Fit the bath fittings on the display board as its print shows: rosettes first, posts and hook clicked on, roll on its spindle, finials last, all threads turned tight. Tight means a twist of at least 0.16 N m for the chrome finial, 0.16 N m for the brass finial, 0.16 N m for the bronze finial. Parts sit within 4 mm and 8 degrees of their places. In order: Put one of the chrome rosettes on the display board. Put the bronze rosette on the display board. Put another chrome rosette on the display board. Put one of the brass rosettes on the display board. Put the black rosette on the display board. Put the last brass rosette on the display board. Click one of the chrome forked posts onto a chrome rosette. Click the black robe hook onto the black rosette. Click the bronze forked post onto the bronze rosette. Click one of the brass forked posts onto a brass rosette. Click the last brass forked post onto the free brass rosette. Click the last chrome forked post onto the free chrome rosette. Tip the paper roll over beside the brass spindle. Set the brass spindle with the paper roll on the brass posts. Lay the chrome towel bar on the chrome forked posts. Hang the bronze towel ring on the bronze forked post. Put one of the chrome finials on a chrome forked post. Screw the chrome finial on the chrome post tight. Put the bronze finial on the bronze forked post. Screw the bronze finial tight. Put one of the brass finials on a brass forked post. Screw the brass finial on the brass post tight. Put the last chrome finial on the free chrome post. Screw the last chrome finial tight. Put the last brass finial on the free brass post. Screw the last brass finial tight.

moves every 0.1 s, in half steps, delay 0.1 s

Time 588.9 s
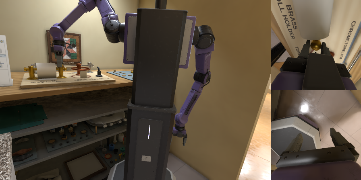C516 R594672483500600500599500490094e618537486 L379537485500600499457500590040e438426501

L500502500500356500500
L500502500500394500500
L500502500500446500460
L500502500502522500500
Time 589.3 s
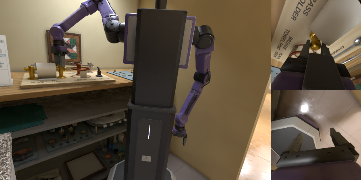C516 R594672483500600500599500490094e619537486 L379537485500600499407501538037e440430508

L498502500502584500500e497486481
L498502500502628500500
L498502500500646500500
L498502500500652500500
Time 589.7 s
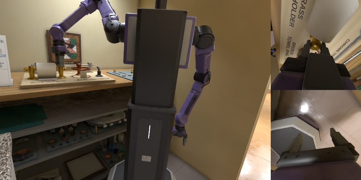C516 R594672483500600500599500490094e619537486 L379537485500600499432501573037e439429506

L500502500502644500500
L500500500502606500500
L500500500502554500510
L500500500502478500503e504504513
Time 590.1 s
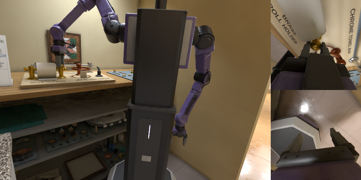C516 R594672483500600500599500490094e619537486 L379537485500600499500501600047e438424498

L500502500500416500500
L500502500500372500500
L500504502500354500500
L500502500500348500500
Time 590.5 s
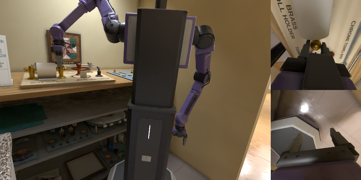C516 R594672483500600500599500490094e618537486 L379537485500600500448500585040e439427503

L500502498500356500500
L500502498500394500500e510520528
L500502500500448500460
L500502502500522500500
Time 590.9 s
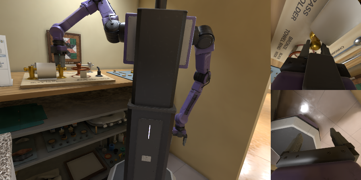C516 R594672483500600500599500490094e618537486 L379537485500600500408500540039e440430507

L498502502500584500500
L498502502502626500500e494476469
L500502502502646500500
L500502502500654500500
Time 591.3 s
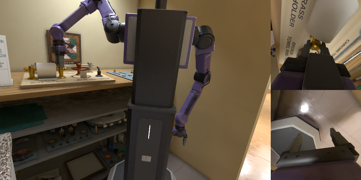C516 R594672483500600500599500490094e619537486 L379537485500600499431501573037e440429506

L500502500500646500500
L500502500502608500500
L500502500502554500510
L500502500500478500503
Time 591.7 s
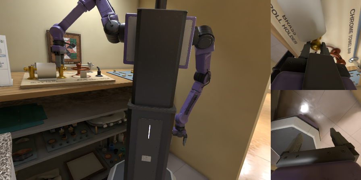C516 R594672483500600500599500490094e619537486 L378537485500600499500501600047e438424498

L500500500500416500500e510516532
L500500500500372500500
L502502500500354500500
L500502500500348500500
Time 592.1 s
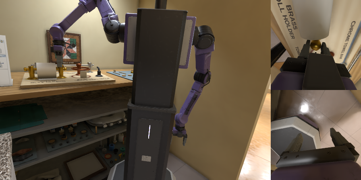C516 R594672483500600500599500490094e619537486 L379537485500600499448501585040e439427504

L500502500500356500500e511526538
L500502500502394500500
L500502500500448500460
L500502500500522500500
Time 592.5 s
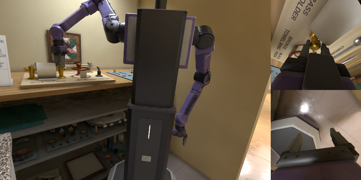C516 R594672483500600500599500490094e619537486 L379537485500600500408500540039e440430508

L498502502500584500500e496486483
L498502502502626500500
L498502500502646500500
L500502500500652500500e490472458
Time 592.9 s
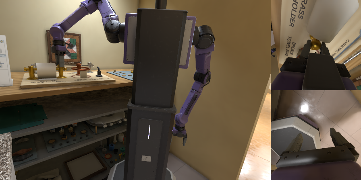C516 R594672483500600500599500490094e619537486 L379537485500600500439501579037e439428504

L500502500500646500500
L500502500500608500500
L500502500500554500510
L500502500500478500503
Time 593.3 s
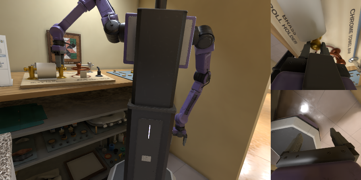C516 R594672483500600500599500490094e618537486 L379537485500600499497501600037e438425500

L500502500500416500500e510516530
L500502500500374500500
L500502500502356500500
L500502500502348500500e512528542
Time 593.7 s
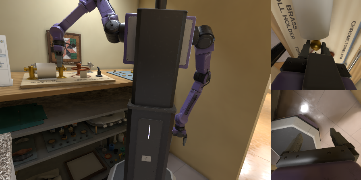C516 R594672483500600500599500490094e619537486 L379537485500600499448501586040e439427504

L500502500502354500500
L500502500500394500500
L500502500500446500460
L500502500500522500500
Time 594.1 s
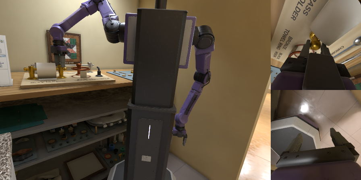C516 R594672483500600500599500490094e619537486 L379537485500600500408500540040e440430508

L498500502500584500500
L498500502500628500500e494478471
L498500500500646500500
L500500500500652500500
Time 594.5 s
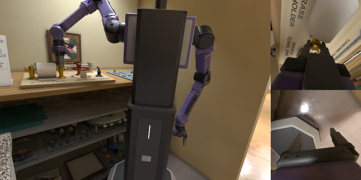C516 R594672483500600500599500490094e619537486 L379537485500600499440501580037e439428505

L500500500500646500500
L500500500500606500500e494480469
L500500500500554500510
L500500500500482500503
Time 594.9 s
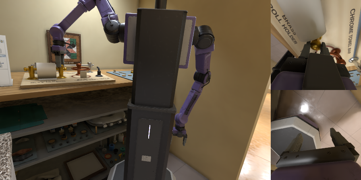C516 R594672483500600500599500490094e619537486 L379537485500600499497501600039e438425500

L500502500500424500500
L500502500500386500500
L500502500500376500500e511524538
L500502500502406500500
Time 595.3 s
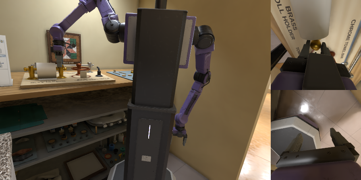C516 R594672483500600500599500490094e618537486 L379537485500600499453501588040e439427504

L500502500502450500460
L500502500500504500500
L500502500500544500500
L500502500500568500500
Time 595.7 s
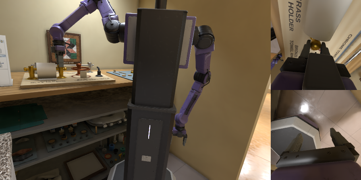C516 R594672483500600500599500490094e619537486 L379537485500600499439501579037e439428505

L500502500502576500500
L500502500500558500500e498490486
hold
hold
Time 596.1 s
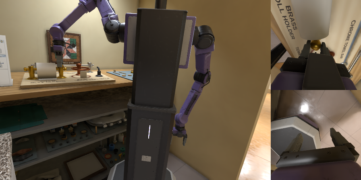C516 R594672483500600500599500490094e619537486 L378537485500600499472501596037e439426502

hold
hold
hold
L500502500500534500500
L500502500500562500500
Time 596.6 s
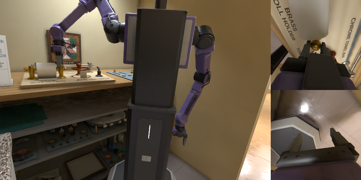C516 R594672483500600500599500490094e619537486 L378537485500600499476501597037e439426502

L500502500500562500500
hold
hold
hold
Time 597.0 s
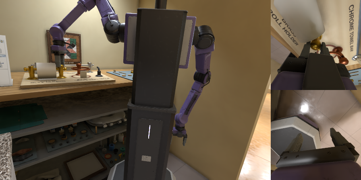C516 R594672483500600500599500490094e619537486 L378537485500600499503501600037e438425499

hold
hold
L500502498500454500510
L500502498500408500503e510518532
L500502500500368500500
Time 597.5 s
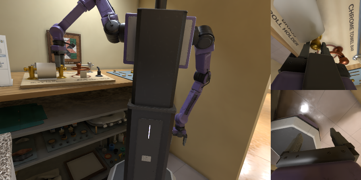C516 R594672483500600500599500490094e619537486 L378537485500600499499501600047e438425499

L500502502500354500500
L500502502502350500500
L500502500502356500500e511524538
L500502500500394500500
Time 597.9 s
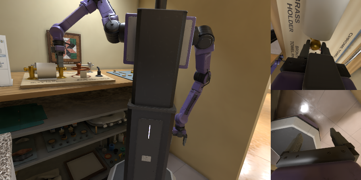C516 R594672483500600500599500490094e619537486 L378537485500600499432501573040e440429506

L500502500500442500460
L500502500500504500500
L498502502500548502500
L498502502500576502500
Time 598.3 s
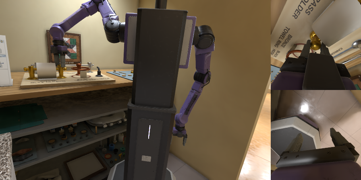C516 R594672483500600500599500490094e618537486 L379537485500600500407500537037e440431509

L500502502500588500500
L500502502502592500500
L500502502502592500500e495484477
L500502502502592500500
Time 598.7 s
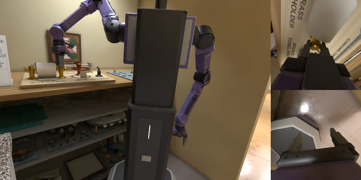C516 R594672483500600500599500490094e618537486 L379537485500600499436501577037e439428505

L500502500500592500500
L500502500500592500500
L502502500500588500500
L502502500500564500500
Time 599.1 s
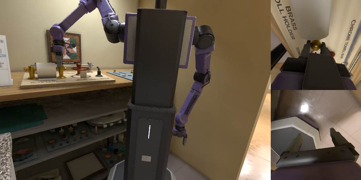C516 R594672483500600500599500490094e619537486 L378537485500600499475501597037e439427502

hold
hold
hold
hold
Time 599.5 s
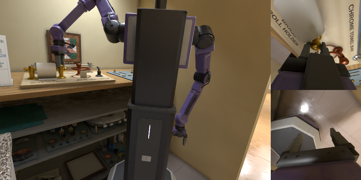C516 R594672483500600500599500490094e619537486 L378537485499600499503501600037e438425500

hold
L502502498502454500510
L502502498502408500503
L502502498502368500500e510526542
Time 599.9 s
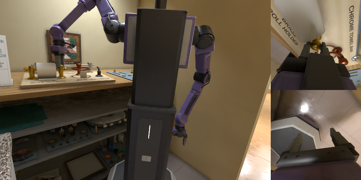C516 R594672483500600500599500490094e619537486 L379537485500600500485500599042e438426501

L500500500500352500500
L498502502500348500500
L498502502500354500500
L498502500500394500500
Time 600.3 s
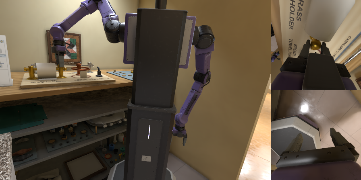C516 R594672483500600500599500490094e618537486 L379537485500600499418500558040e440430508

L500502500500444500460
L500502500500504500500
L498502502500548500500e499494492
L498502502502576500500
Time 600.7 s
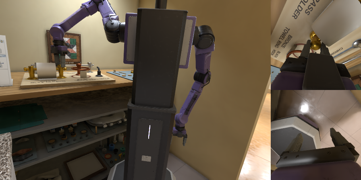C516 R594672483500600500599500490094e618537486 L379537485500600499410501544037e440431508

L498500502502588500500
L498500500502592500500e497484479
L500500500500592500500
L500500500500592500500
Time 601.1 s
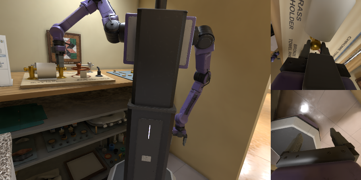C516 R594672483500600500599500490094e619537486 L379537485500600500441500581037e440429506

L500500500500592500500
L500500500500592500500
L500500500500588500500
L500500500500564500500
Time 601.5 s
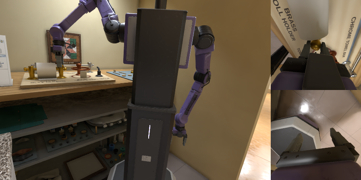C516 R594672483500600500599500490094e619537486 L379537485500600499487501599037e438426501

hold
hold
hold
hold
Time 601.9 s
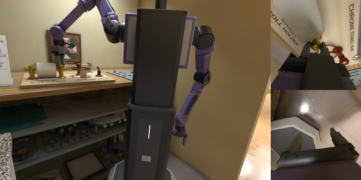C516 R594672483500600500599500490094e619537486 L379537485500600499502501600037e438425500

L500500498500502500500
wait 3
L500500498500522500500
L500500498500540500500e499494492
L500500498500540500500
hold
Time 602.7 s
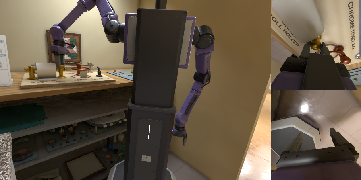C516 R594672483500600500599500490094e619537486 L379537485500600499511501599037e438425499

hold
hold
hold
L500500498500502500510
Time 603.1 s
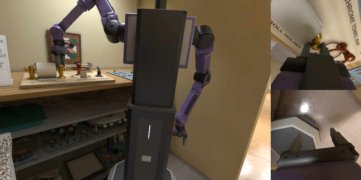C516 R594672483500600500599500490094e619537486 L379537485500600500521500598037e438424498

L500500498500502500504
hold
hold
L500498502
